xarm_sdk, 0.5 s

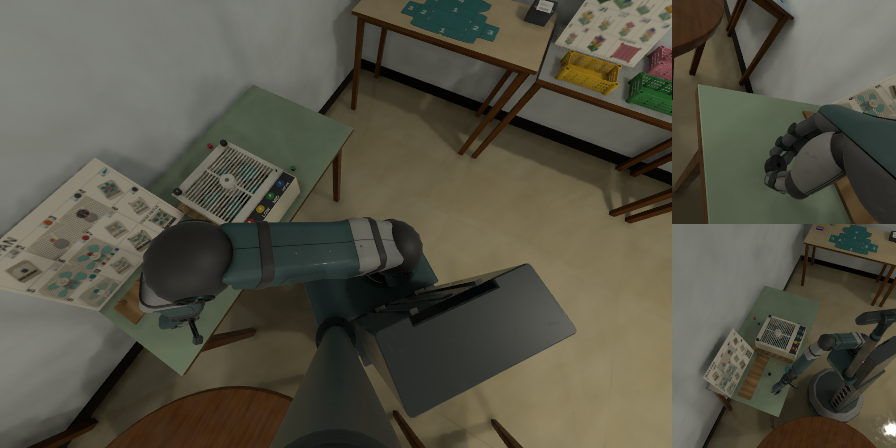R 143 596 794, 0 1 -100, 17 99 0, 16, tips 15 30 124, 25 61 126, 7 62 125. Base. Camera -8 153 1573, 34 -13 -93, -37 -93 0
arm.set_servo_cartesian([143.0, 595.8, 793.6, 179.7, -0.2, 170.3])
arm.set_gripper_position(145)
arm.move_thumb(14.7, 30.1, 124.4)
arm.move_index(24.9, 60.6, 126.0)
arm.move_middle(6.8, 62.5, 124.9)
base.move(0.0, 0.0, 0.0)

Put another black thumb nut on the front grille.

arm.set_servo_cartesian([219.5, 512.6, 841.8, 180.0, -0.2, 161.1])
arm.set_gripper_position(10)
arm.move_thumb(17.9, 46.1, 119.4)
arm.move_index(22.8, 51.5, 122.9)
arm.move_middle(6.4, 57.3, 122.8)
base.move(0.2, 0.0, 0.0)
